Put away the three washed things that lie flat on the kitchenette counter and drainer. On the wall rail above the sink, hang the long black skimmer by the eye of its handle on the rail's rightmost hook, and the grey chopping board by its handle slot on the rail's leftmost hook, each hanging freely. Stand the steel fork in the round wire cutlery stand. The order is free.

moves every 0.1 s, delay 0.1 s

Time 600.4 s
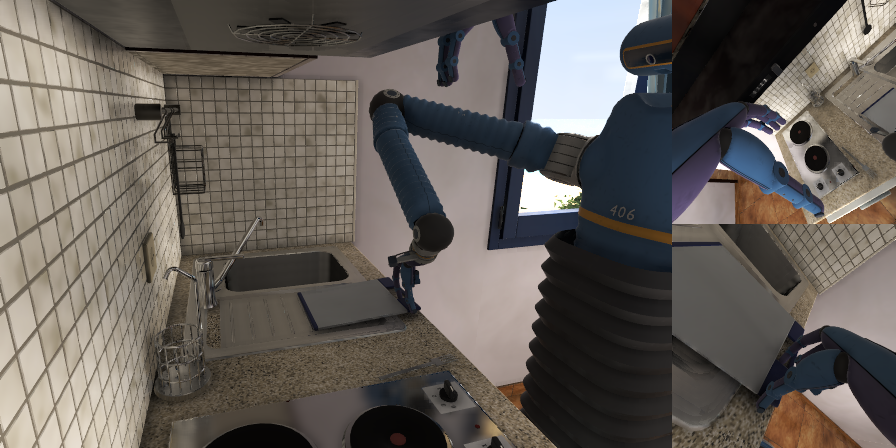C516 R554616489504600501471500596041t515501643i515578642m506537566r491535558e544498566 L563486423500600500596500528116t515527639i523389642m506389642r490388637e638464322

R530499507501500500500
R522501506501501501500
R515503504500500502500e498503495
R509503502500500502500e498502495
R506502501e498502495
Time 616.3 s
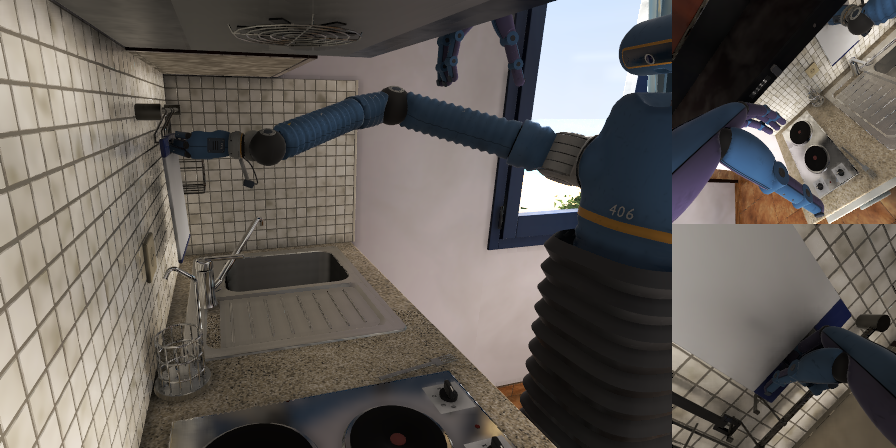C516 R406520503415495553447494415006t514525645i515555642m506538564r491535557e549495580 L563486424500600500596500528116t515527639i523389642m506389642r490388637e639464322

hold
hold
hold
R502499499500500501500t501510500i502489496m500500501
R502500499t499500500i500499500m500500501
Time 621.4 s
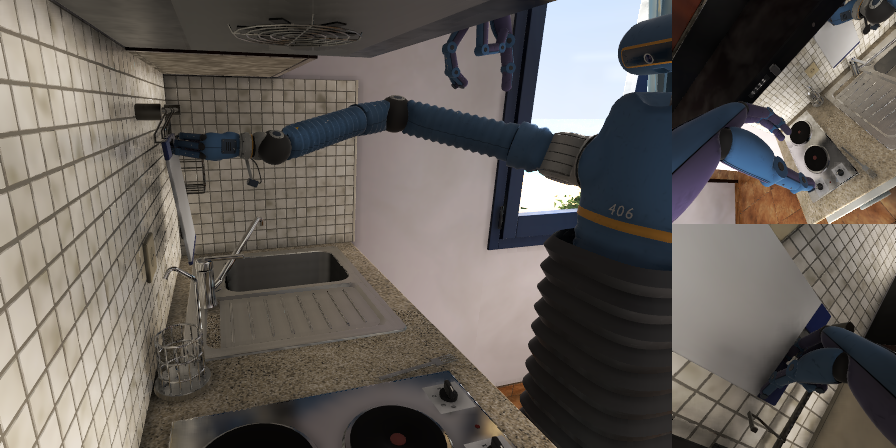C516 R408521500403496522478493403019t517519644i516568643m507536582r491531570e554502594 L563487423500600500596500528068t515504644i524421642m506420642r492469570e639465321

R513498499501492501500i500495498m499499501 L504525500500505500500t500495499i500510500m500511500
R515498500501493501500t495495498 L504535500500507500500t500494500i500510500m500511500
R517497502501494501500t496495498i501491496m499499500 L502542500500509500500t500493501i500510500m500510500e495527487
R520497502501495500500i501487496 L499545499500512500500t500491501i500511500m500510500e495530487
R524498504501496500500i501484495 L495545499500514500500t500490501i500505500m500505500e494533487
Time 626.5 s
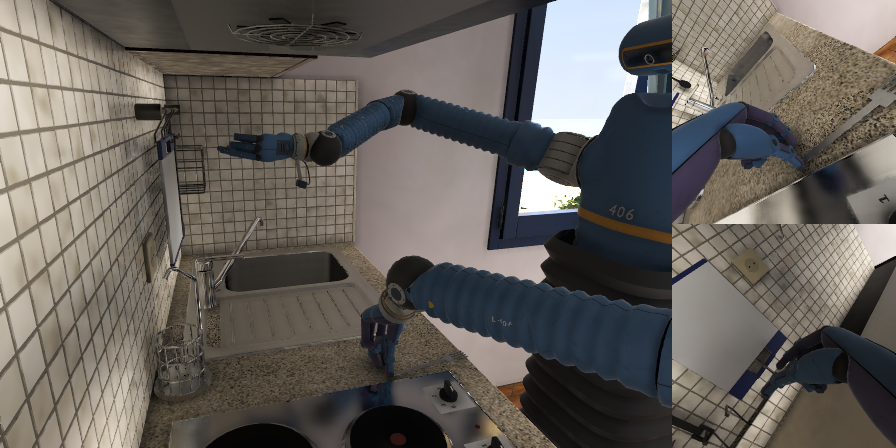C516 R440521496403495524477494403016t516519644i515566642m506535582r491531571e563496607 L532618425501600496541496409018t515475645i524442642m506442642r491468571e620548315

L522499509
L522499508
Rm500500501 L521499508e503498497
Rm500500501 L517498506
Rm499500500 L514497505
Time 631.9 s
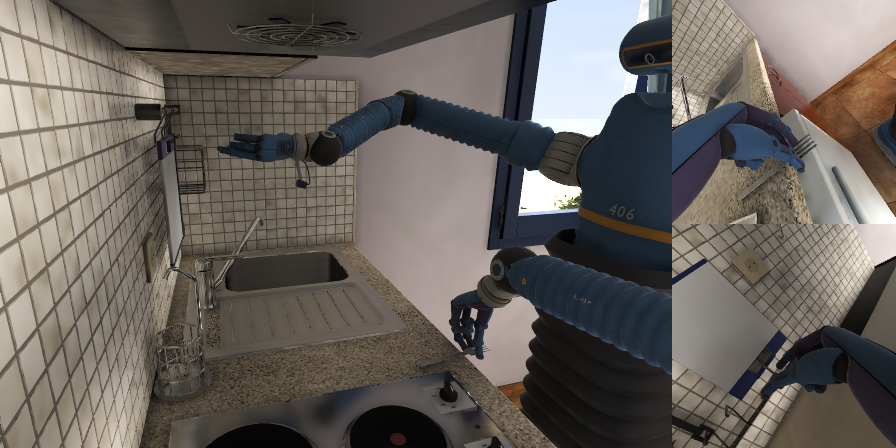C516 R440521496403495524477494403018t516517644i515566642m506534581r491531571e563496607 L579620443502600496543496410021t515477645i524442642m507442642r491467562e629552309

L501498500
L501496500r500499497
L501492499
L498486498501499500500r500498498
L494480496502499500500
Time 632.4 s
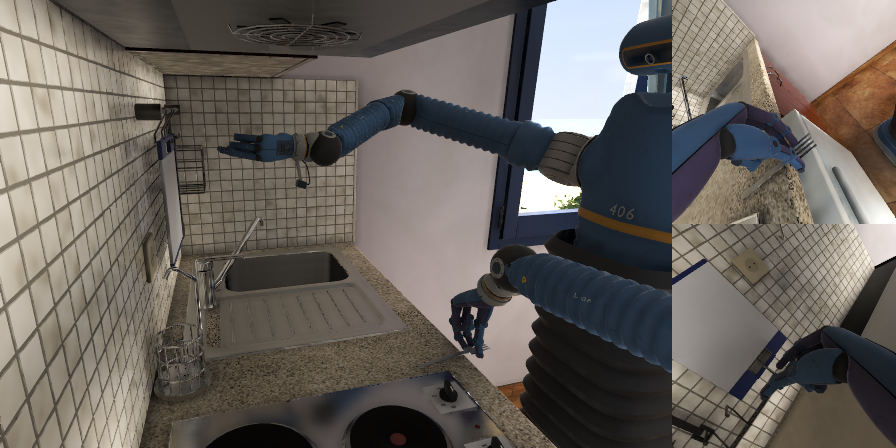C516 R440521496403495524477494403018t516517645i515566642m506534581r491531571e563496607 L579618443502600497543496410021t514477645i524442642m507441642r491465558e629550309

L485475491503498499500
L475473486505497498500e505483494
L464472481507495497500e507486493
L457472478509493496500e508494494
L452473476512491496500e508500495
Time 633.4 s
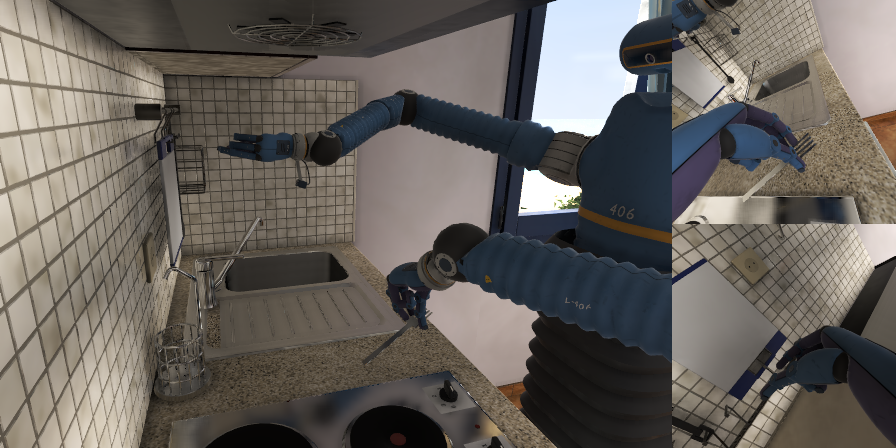C516 R440521496403495524477494403018t516517645i515566642m506534581r491531571e563496607 L538591425510594534569518430021t516478645i524442642m507442642r491464557e635546305

Rt499500499 L449478480518481495500
L450479482518481495500
L451480483519481495500e491511508
L452481485519481495500
L454482486519481495500
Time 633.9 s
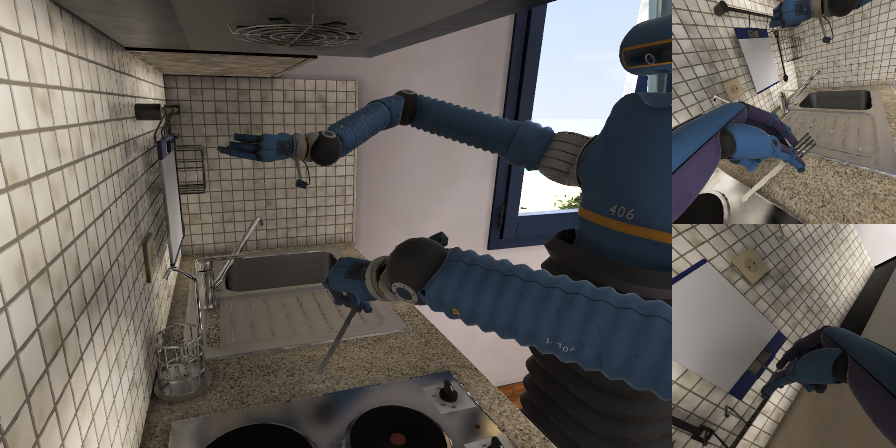C516 R440521496403495524477494403016t517519644i515566642m506535581r491531571e563496607 L509579417502575566590527466021t516478645i524442642m507442642r491464557e632551307

L456484487519481496500
L457484488520481496500e486507511
L457484489521481497500e485503511
L458484490521481498500e483499512
L459485491521481498500
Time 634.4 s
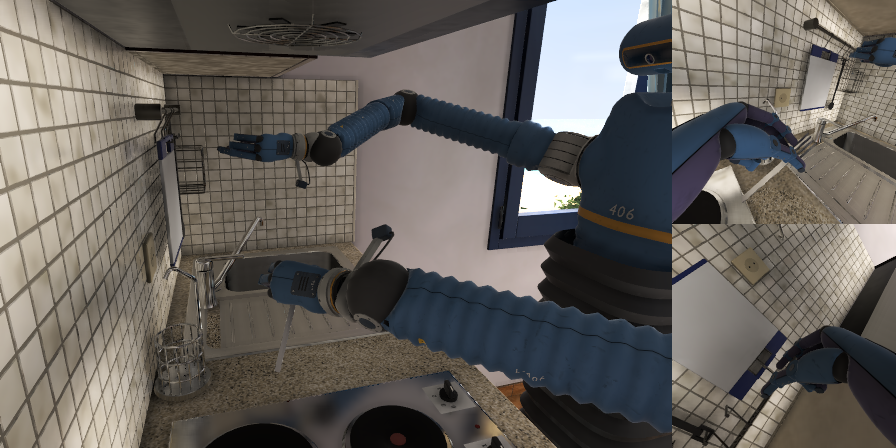C516 R440521496403495524477494403016t517519644i515566642m506535581r491531571e563496607 L483569410480547586597524509021t516478645i524442642m507442642r491464557e625553312

L461486491521482499500
L463486493521482500500
L467486493521482501500e472454517
L470484491521482503500e477471518
Rm500499500 L473490492520482503500
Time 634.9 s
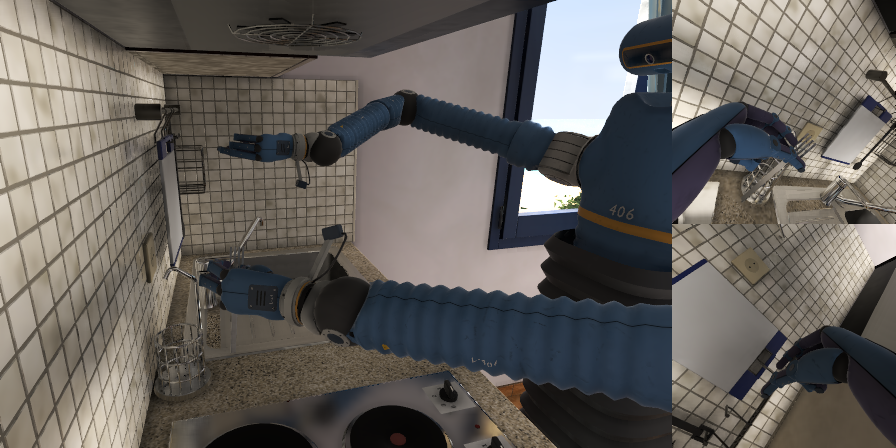C516 R440521496403495524477494403016t517519644i515566642m506535581r491531571e563496607 L461560405452512587588512547021t516478645i524442642m507442642r491464557e615537318

L476491494518483504500
L479493499515487504500
L481497505511491503500
L483500511506494501500
R502497499 L486502514503497501500
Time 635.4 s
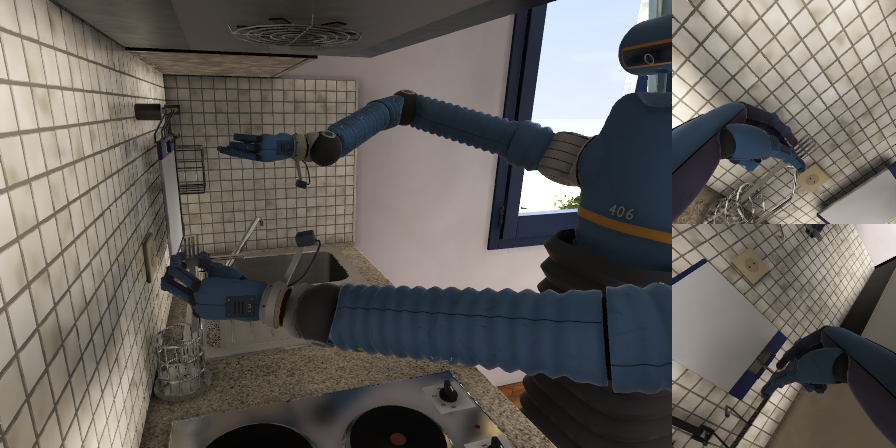C516 R440521496403495524477494403016t517519644i515566642m506534581r491531571e563496607 L447556403433486573574501568021t516478645i524442642m507442642r491464557e605540328

L490502513
L493502508
L497500503
hold
hold
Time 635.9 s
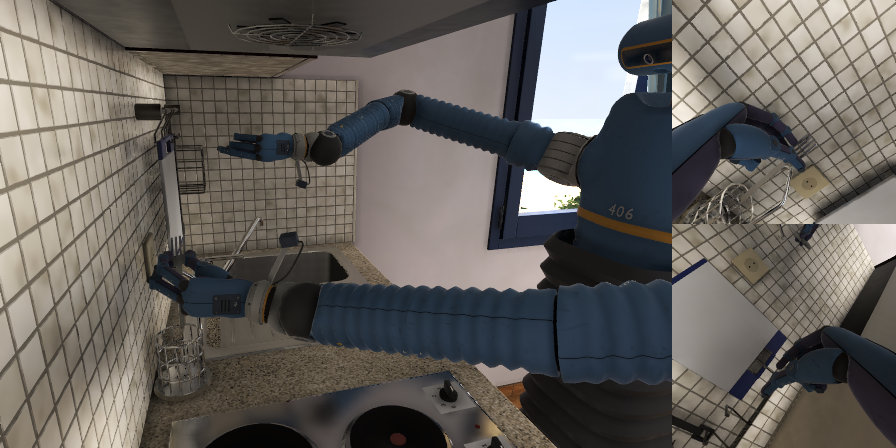C516 R440521496403495524477494403016t517519644i515566642m506534581r491531571e563496607 L442558407432484572572501569021t516478645i524442642m507442642r491464557e601543333

Lt500481500
hold
Rt499497499
L502499500
L502505500e497504505
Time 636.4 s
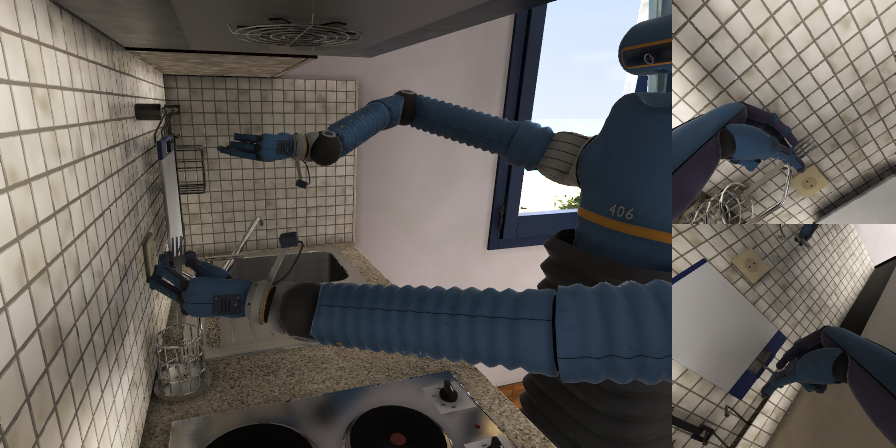C516 R440521496403495524477494403016t517519644i515566642m506534581r491531571e563496607 L442558407432485572572501569021t514478645i524442642m507442642r491464557e601543333

R502498499m500501500 L501514499500500499500
Rm500501500 L501524499t502480499
Rm500500501 L501531500499500499500
Rm500499500 L500532500e494520512
L499530500498500499500e494516512
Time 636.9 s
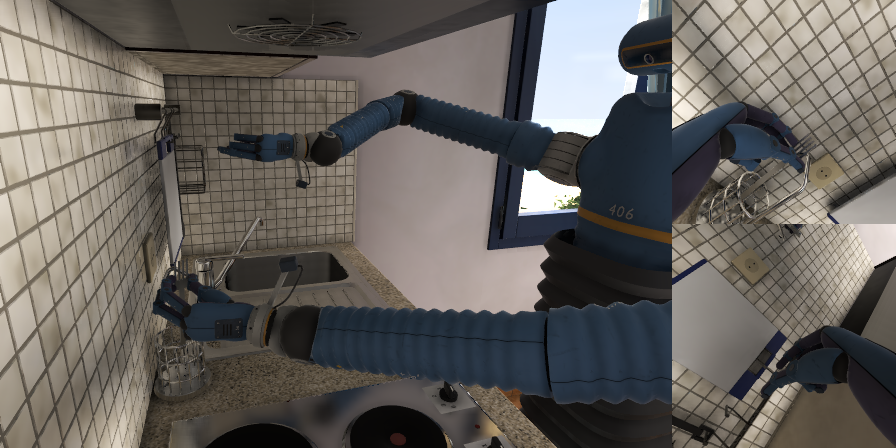C516 R440521496403495524477494403016t517519644i515566642m506535582r491531571e563496607 L441572408432486572573500569021t514478644i524442642m507442642r491464557e600550335

L500527501498500498500
L500524502498499497500
L500515502
L500509500499500499500
L501505499t503481500
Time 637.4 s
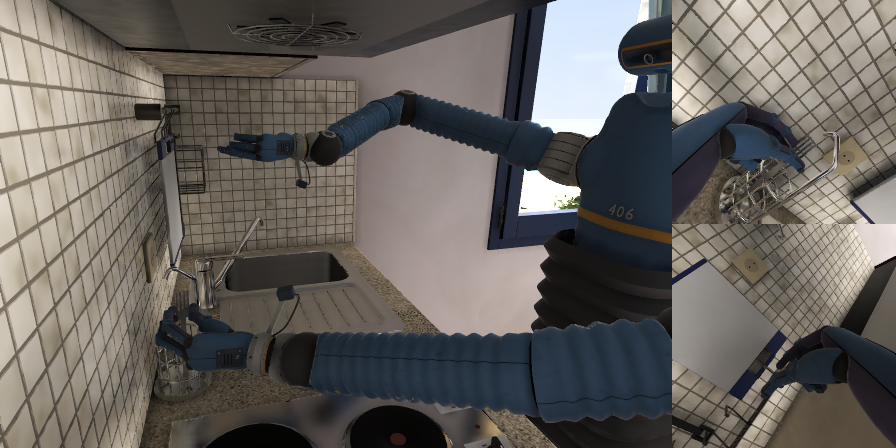C516 R440521496403495524477494403016t517519644i515566642m506535582r491531571e564496607 L440584408431491572572500569021t514478644i524442642m507442642r491464557e599555338

L502502499
L502500500
hold
hold
hold
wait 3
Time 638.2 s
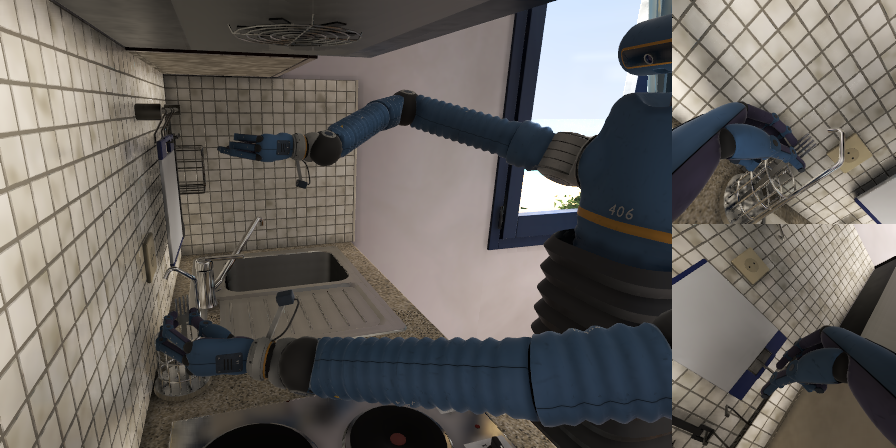C516 R440521496403495524477494403016t517519644i515566642m506535582r491531571e563496607 L440585409431491572572500569021t516478645i524442642m507442642r491464557e599556339

Lt501490500i499504498m500505498
Lt500501500i500501500m500501500
Rm500500499 Li500499500m500499500
Rt498497500
Lt500499500i500499500m500499500
Lt500501500i500499500m500499500
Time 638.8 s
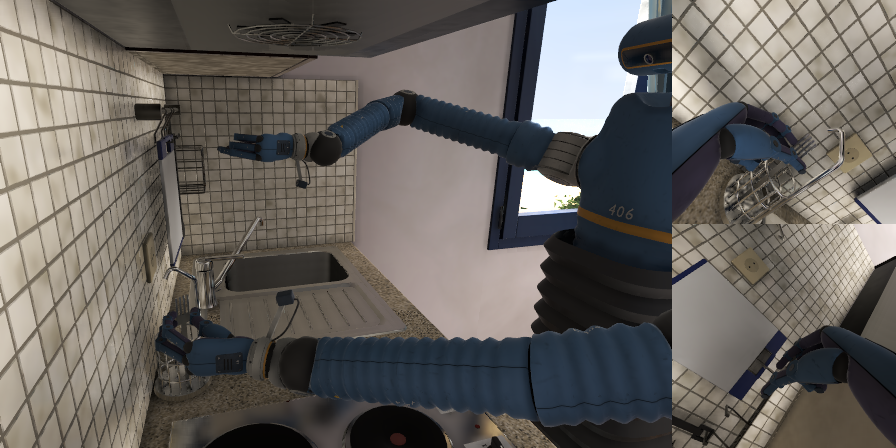C516 R440521496403495524477494403018t516517644i515566642m506535581r491531571e563496607 L440585409431491572572500569025t516480645i524440642m507440643r491464557e599556339

Rm501500499 Lt500505500i500495500m500495500r500500501
Rt499500500 Lt500510500i500491500m500490500r500502506
Lt500510500i499490500m500489500r500502506
Lt499505500r500502507
Lr500502506
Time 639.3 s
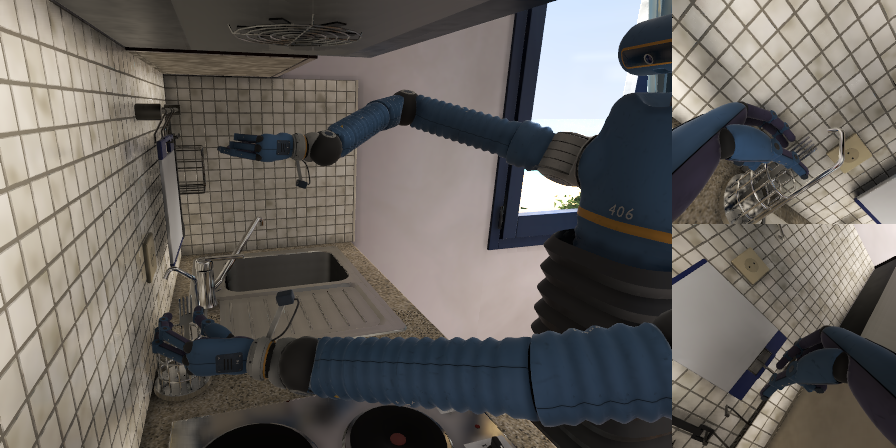C516 R440521496403495524477494403018t516517645i515566642m506535581r491531571e563496607 L440585409431491572572500569046t515490645i524430642m507429643r491466563e599556339

Rt499500499 Lr500502506
Rm499500500
Rm499500500 Lr500501502
Rm500499500
Rm501500500
L502498498
L504498497
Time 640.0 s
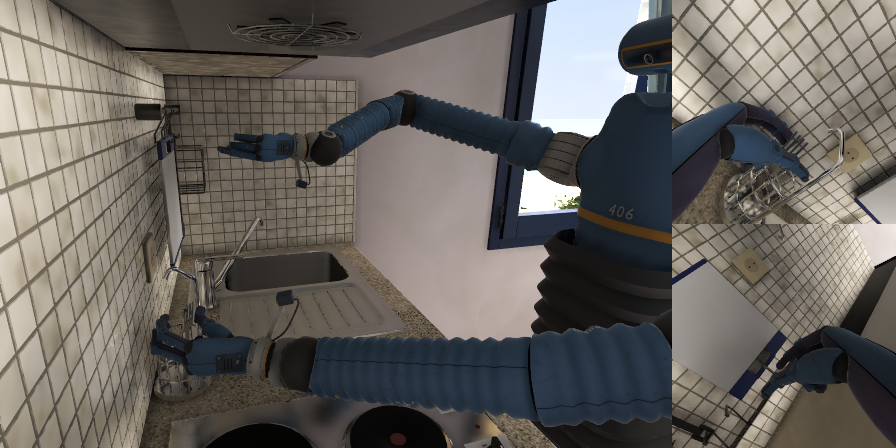C516 R440521496403495524477494403016t516519644i515566642m506535581r491531571e563496607 L440585409431491572572500569047t515490645i523428642m507428643r491469570e599556338

L507497494
L510495490
L512495487e507498491
L513495488e507498491
L515493486e510498488
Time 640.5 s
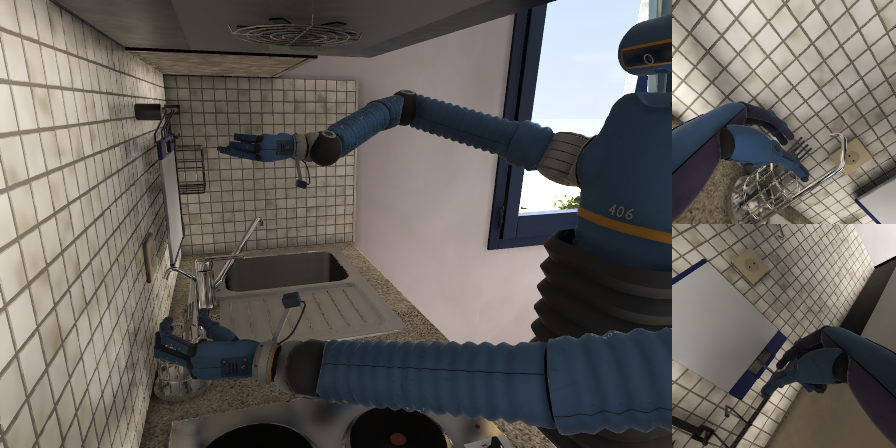C516 R440521496403495524477494403016t517519644i515566642m506535581r491531571e563496607 L444584404431491572572500569047t515490645i523428642m507428643r491469570e604554333

R501498499 L520490485e514495483
L526485481e519490477
L532480479e523488473
L535477478e526487472
L536477478e527486473
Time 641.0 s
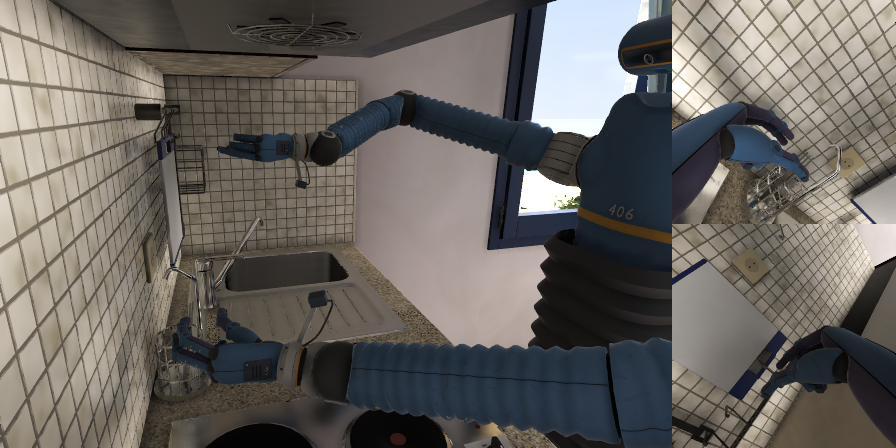C516 R440521496403495524477494403016t517519644i515566642m506535581r491531571e563496607 L457578395431491572572500569047t515490645i523428642m507428643r491469570e616547319

L532478480
L525484484
L515490490
Rt499497499 L506494496
R501498500
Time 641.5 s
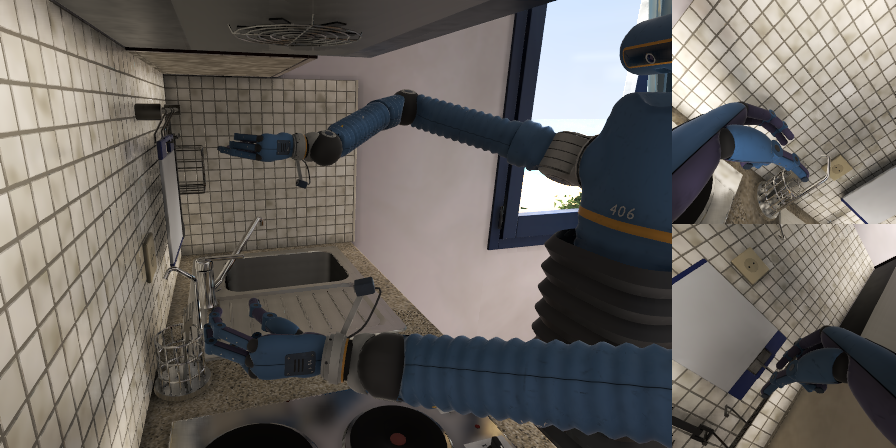C516 R440521496403495524477494403016t517519644i515566642m506535581r491531571e563496607 L470570387431491572572500569047t515490645i523428642m507427643r491469570e626542310

hold
hold
L502498500
R502498499
R502498499
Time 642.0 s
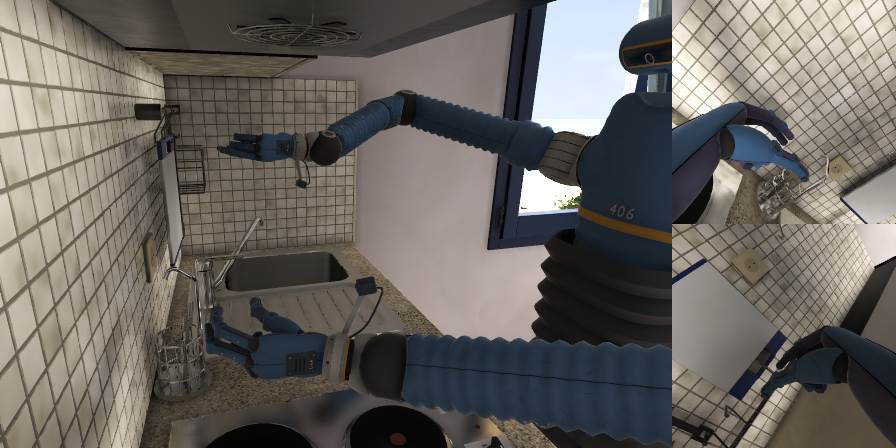C516 R440521496403495524477494403016t517519644i515566642m506535581r491531571e563496607 L470570387431491572572500569047t515490645i523428642m507427643r491469570e626542310

L501499500
hold
hold
hold
hold
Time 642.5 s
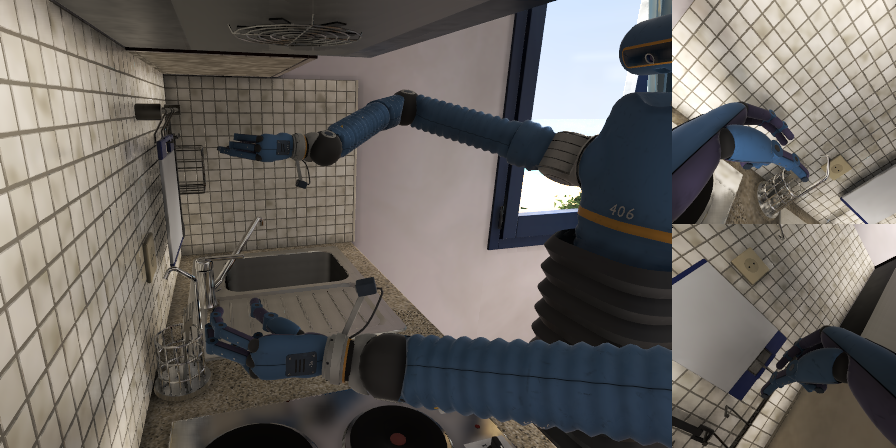C516 R440521496403495524477494403016t517519644i515566642m506535581r491531571e563496607 L470570387431491572572500569047t515490645i523428642m507427643r491469570e626542310

hold
hold
hold
hold
hold
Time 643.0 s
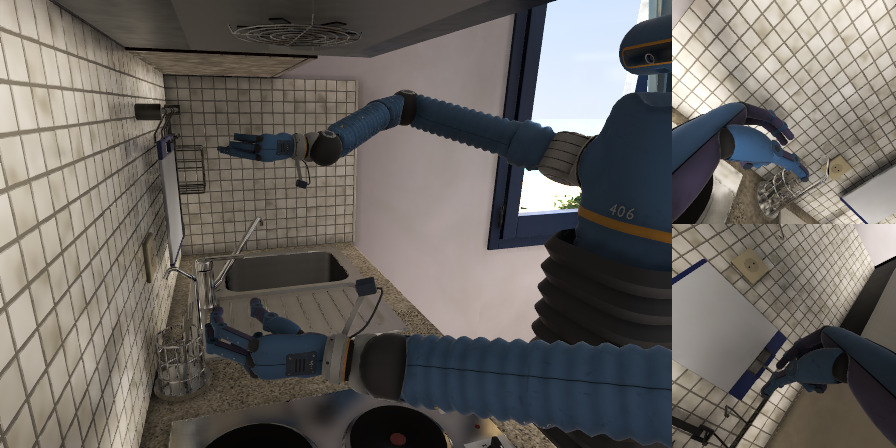C516 R440521496403495524477494403016t517519644i515566642m506535581r491531571e563496607 L470570387431491572572500569047t515490645i523428642m507427643r491469570e626542310

hold
hold
hold
hold
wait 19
Rm500500501
done
